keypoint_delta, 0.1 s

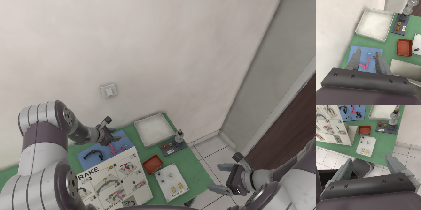R 236 640 240, -55 75 36, 62 7 78, 94. L -227 689 480, 38 75 54, 60 24 -76, 44. Base. Camera 896, 0 70 72, 100 0 0

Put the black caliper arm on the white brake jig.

R499500500501500500501500500 L454533493508494496521510479 B500500500
